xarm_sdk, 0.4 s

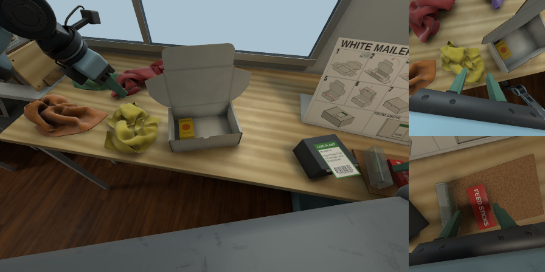R 293 -646 840, 24 -10 -97, -38 -92 0, 71. L 578 177 1006, 26 -21 -94, -68 -73 -3, 44. Base. Camera 192 -10 1283, 58 -8 -81, -14 -99 0
right.set_servo_cartesian([293.5, -645.9, 840.1, -179.9, -15.2, -22.5])
right.set_gripper_position(546)
left.set_servo_cartesian([577.7, 176.8, 1006.3, -178.2, -19.4, -43.8])
left.set_gripper_position(339)
base.move(0.0, 0.0, 0.0)

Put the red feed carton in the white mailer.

right.set_servo_cartesian([287.7, -652.1, 841.2, -179.9, -15.1, -20.3])
left.set_servo_cartesian([577.9, 176.8, 1005.7, -178.2, -19.4, -43.8])
base.move(0.0, 0.1, 0.0)
